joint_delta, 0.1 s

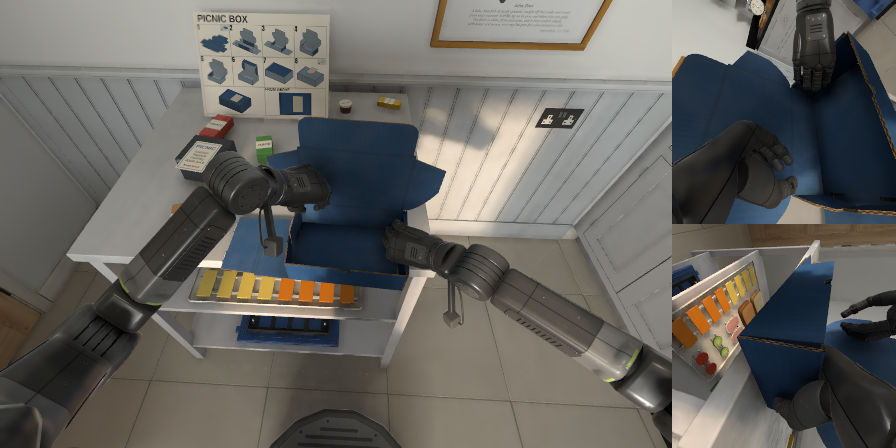R joints 27 43 -54 107 26 -31 -40, 491 -125 892, 77 -8 -63, 11 99 0, 4, tips 14 38 123, 21 56 124, 5 57 124, -12 57 122, -27 57 109. L joints 34 25 -36 108 38 -70 -29, 505 80 985, 44 10 -89, -39 91 -9, 14, tips 15 -32 124, 21 -61 126, 4 -61 125, -12 -62 121, -28 -64 109. Torso joints 388. Base. Head 3 51. Camera 66 3 1474, 63 3 -78, 5 -100 0

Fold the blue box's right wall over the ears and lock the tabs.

R494497506499487507501496t506536479i499480490m500491496r501495498l500499499 Lt500500500i500500500m500500500r500500500l500501500 B500500500
